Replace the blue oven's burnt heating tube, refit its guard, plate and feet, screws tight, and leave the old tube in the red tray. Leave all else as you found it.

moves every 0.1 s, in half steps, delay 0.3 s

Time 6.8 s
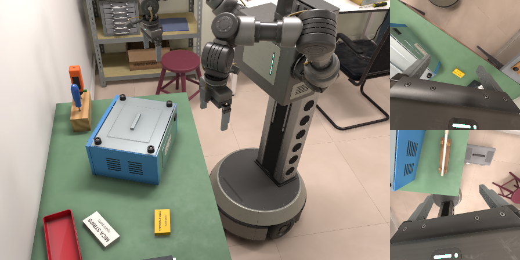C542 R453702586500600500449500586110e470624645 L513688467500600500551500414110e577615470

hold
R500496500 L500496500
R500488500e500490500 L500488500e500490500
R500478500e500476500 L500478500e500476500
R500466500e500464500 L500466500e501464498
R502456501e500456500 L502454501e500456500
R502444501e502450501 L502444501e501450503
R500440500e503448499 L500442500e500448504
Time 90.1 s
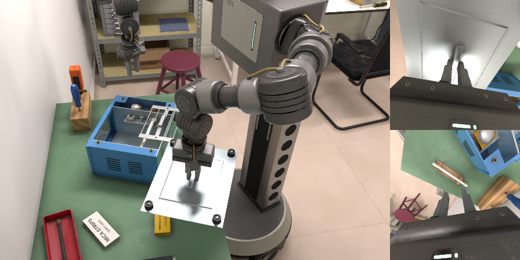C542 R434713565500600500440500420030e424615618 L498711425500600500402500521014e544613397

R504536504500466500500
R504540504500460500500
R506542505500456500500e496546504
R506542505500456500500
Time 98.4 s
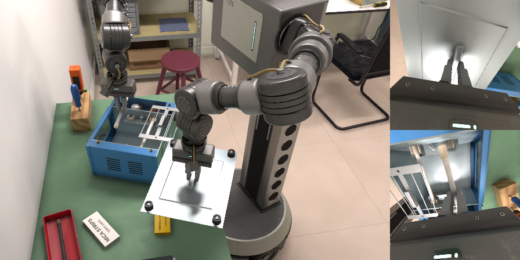C542 R433714502500600500401500514010e428620557 L498711424500600500402500521014e544613397

R500504496
hold
hold
hold
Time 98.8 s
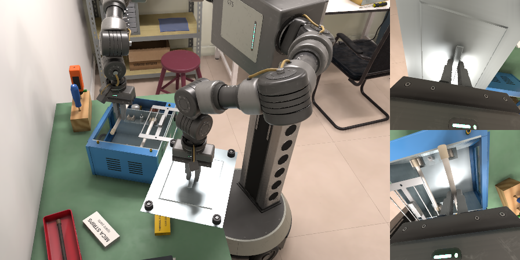C542 R432717498500600500402500517010e429623554 L498711424500600500402500521014e544613397

R502516501
R502536501
R502554501
R500560500
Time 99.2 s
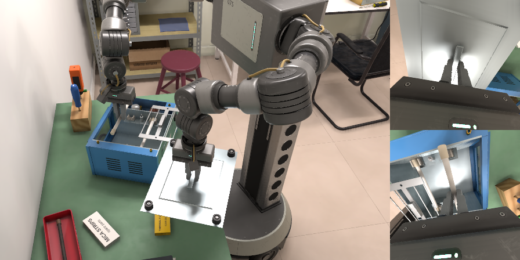C542 R433717498500600500402500517010e429623554 L498711425500600500402500521014e544613397

R501558503500502500500
R501550503
R502536501
R500528500500500500514
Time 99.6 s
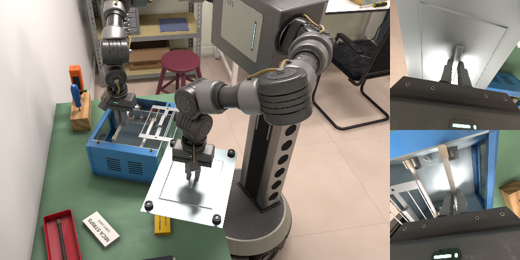C542 R433727498500600500402500517010e429631552 L498711424500600500402500521014e544613397

R500516500
hold
hold
hold
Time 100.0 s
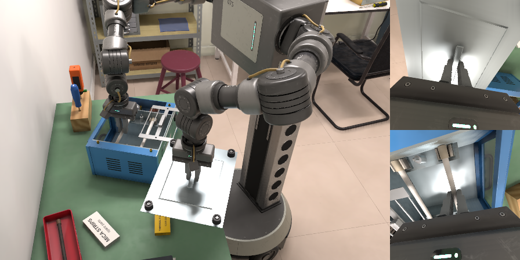C542 R433734498500600500402500518019e430636551 L498711424500600500402500521014e544613397

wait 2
R500478500e500476500
R500456500
R502430501
R507416504500500500506
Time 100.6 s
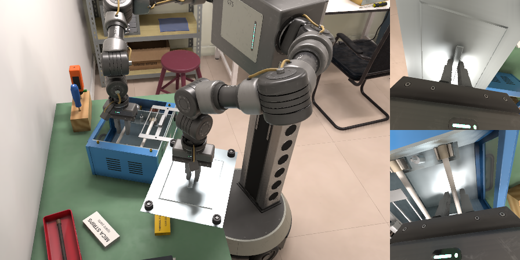C542 R433734498500600500402500518024e430635552 L498711424500600500402500521014e544613397

R531412504
R564422507
R596448510e508454493
R614474514e515460479
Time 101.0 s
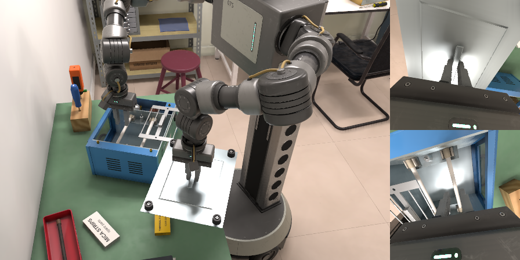C542 R435719498500600500402500518024e429625554 L498711424500600500402500521014e544613397

R623490514e521472466
R615496515
R591494510
R564496507500500500500
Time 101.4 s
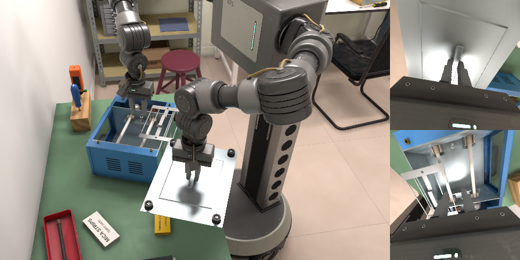C542 R455712500500600500402500518030e432617551 L498711425500600500402500521014e544613397

R536498504
hold
R502500501
hold
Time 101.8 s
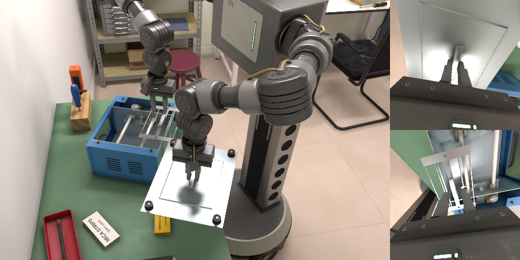C542 R468711502499600500402499518030e435617546 L498711424500600500402500521014e544613397

hold
hold
R501514503
R501530503
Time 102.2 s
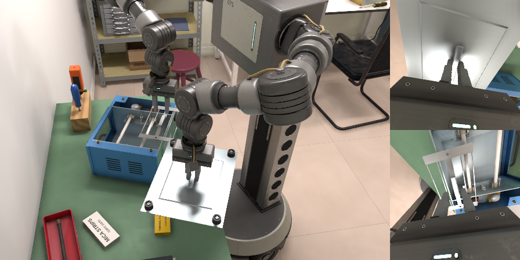C542 R469711502500600500402500518030e435617545 L498711424500600500402500521014e544613397

R501546503
R499548502
R499546502
R500538500
R500522500
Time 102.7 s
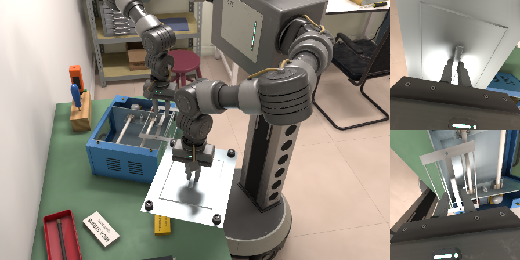C542 R469717502500600500402500518030e434623545 L498711424500600500402500521014e544613397

hold
hold
R502500501500500500470
hold
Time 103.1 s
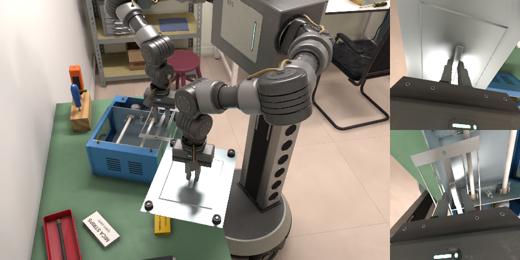C542 R469724502500600500402500518030e434627544 L498711424500600500402500521014e544613397

hold
R499498502
hold
hold
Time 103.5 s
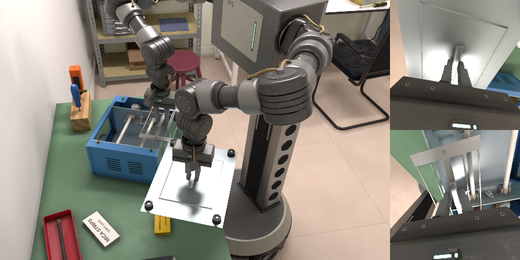C542 R469724502500600500402500518014e434627544 L498711424500600500402500521014e544613397

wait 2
R500486500e504480497
R500470500e502470501
R497452501
R488444501
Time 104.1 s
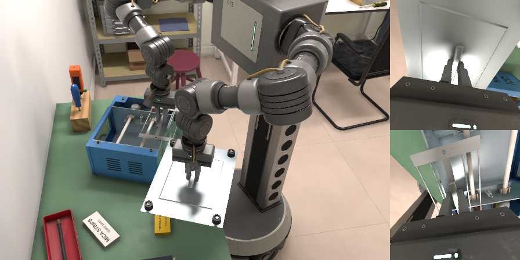C542 R469724502500600500402500518013e434626544 L498711424500600500402500521014e544613397

R458438499
R428438496
R406446496
R404456495
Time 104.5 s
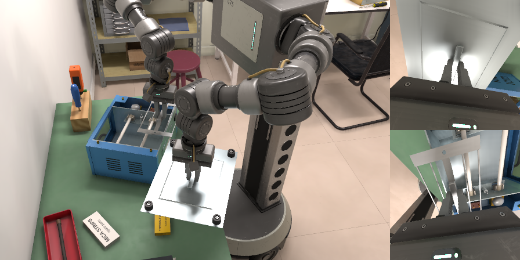C542 R467715502500600500402500518013e434618547 L498711424500600500402500521014e544613397

R423470497
R445478497e499478515
R471488499e501486507
hold
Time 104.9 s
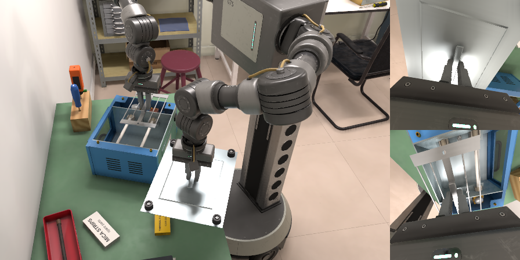C542 R450705501500600500402500518013e431612555 L498711425500600500402500521014e544613397

hold
hold
hold
hold
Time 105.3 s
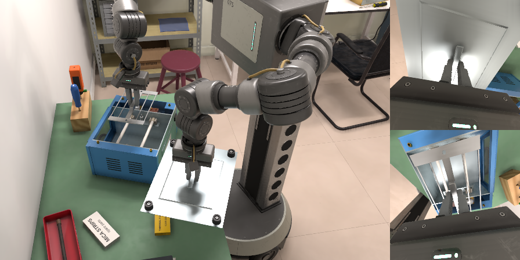C542 R445703501500600500402500518013e431610556 L498711424500600500402500521014e544613397

R501520494
R499542488
R496568480499500502500
R494580477
R497580483
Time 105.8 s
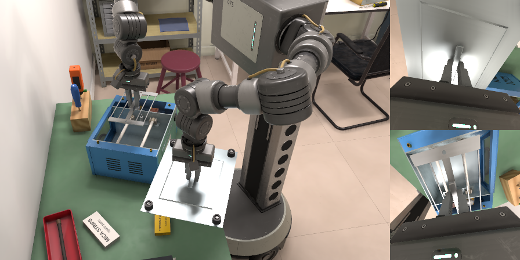C542 R445707500500600500402500518013e431613554 L498711425500600500402500521014e544613397

R498568490501500503500
R501552498e506530483
R502538501
R502528501
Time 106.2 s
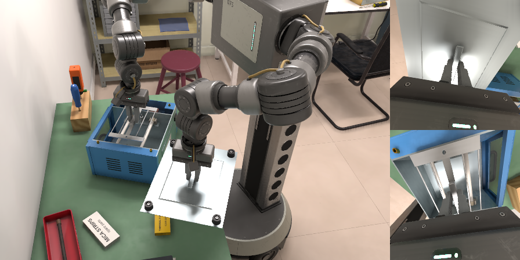C542 R444722496499600500402499518013e432624549 L498711424500600500402500521014e544613397

R500524500
R500516500
hold
hold
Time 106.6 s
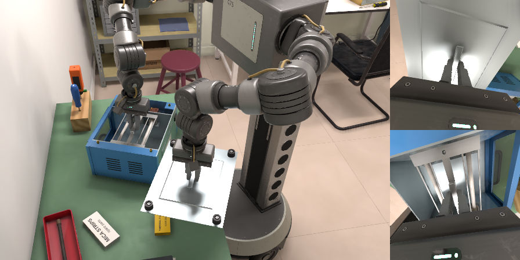C542 R444728496498600500402498518014e432628547 L498711425500600500402500521014e544613397

R502500501500500500517
hold
hold
hold
hold
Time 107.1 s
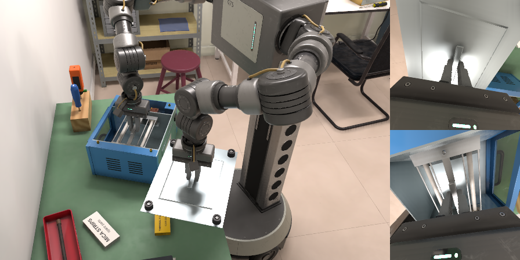C542 R444729496498600500402498518013e432629547 L498711424500600500402500521014e544613397

hold
R501496503
R501480503 L497498505
R499458502 L495498511
R493430505 L487496522
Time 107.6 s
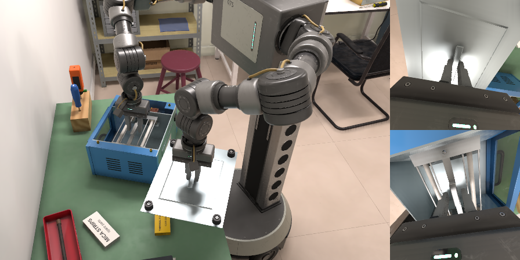C542 R444729496498600500402498518031e432629547 L498711424500600500402500521014e544613397

R483416516498500499540 L479496532
R460426540498494499540 L469496545
R435448564500488500540e475450572 L463498555500498500500
R418468580501486498540 L458498562
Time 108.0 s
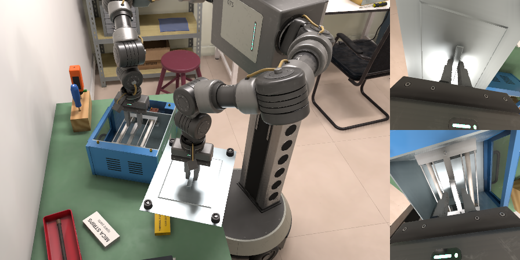C542 R443720496498600500402498518031e431621550 L496711427500600500402500521014e540613398

R414476582501486498527 L455496563
R417480581501486498500 L455496563e438498543
R417480581500486500500 L458498562e443496543
R417478581500488500500 L460498563e444498546
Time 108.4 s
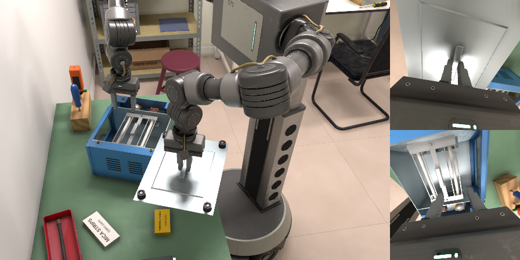C542 R431710508499600500401499511070e426614566 L489711437500600499402500520014e530614404

R417478581500488500500 L460498563e445502548
R415478581500488500500 L457496564e445502551
R415480581500486500500 L458498562500498500500e451500549
R417480581502486501500 L458496562
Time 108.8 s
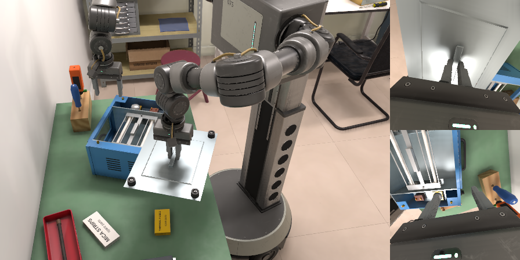C542 R415706524499600499400499502075e423611581 L481711449500600500402500520014e518613413

R417478581502486501500 L458496562
R418478580500488500500 L458496562
R415478581500488500500 L458498562
R419482578500488500500 L457498564
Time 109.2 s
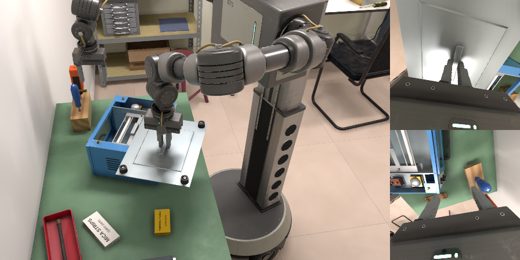C542 R398703539500600500400500493075e423609592 L473711461500600500402501519014e509614423

R426482572502488501500 L455498563
R443486556502490501500 L458498562
R460488540502492501500 L459498560501498503500
R479492521 L459498560e469504563
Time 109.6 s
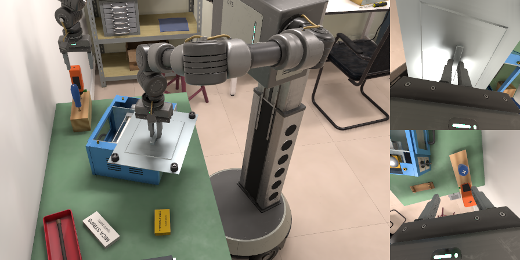C542 R382699554500600499401500485075e423608597 L464711473500600500402501519014e501616434

L458498562e470498570
L458498562500500500500e471504572
L458500562e472512573
L462508557e476514571
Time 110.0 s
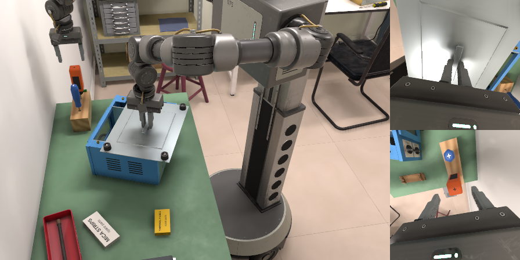C542 R375697561500600500402500480075e423608597 L456711484500600500402500518014e494616447

L466516550
L474522538
L482526527
L490528515
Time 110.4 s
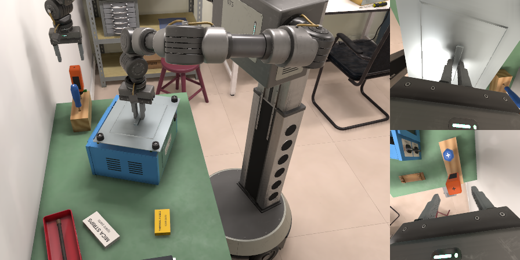C542 R375697561500600500402500480075e423608597 L448713496500600500402500518014e489619460

L496526509
L499516502
L502508501
hold
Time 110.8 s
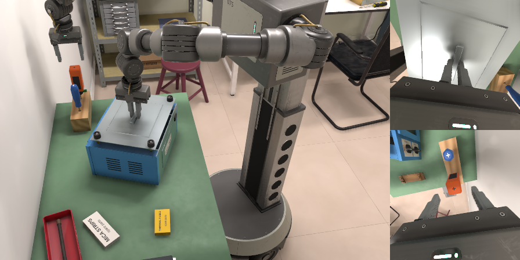C542 R375697561500600500402500480075e423608597 L445718501500600500402500518014e488624465

hold
hold
hold
L500498500500498500500
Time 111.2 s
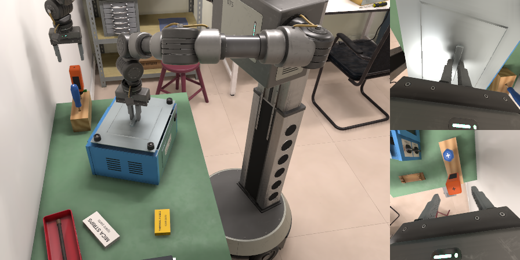C542 R375697561500600500402500480075e423608597 L445720501500600500402500518014e488625465

L499500497
hold
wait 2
L502510501500500500508
L502520501
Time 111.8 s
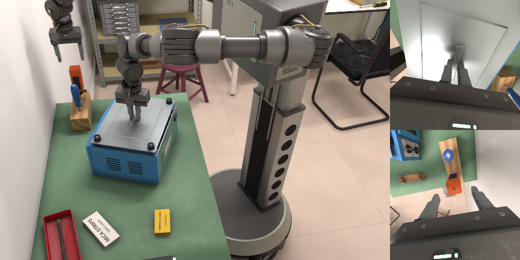C542 R375697561500600500402500480075e423608597 L444720501500600500402500517014e488625465

L502518501
hold
hold
hold
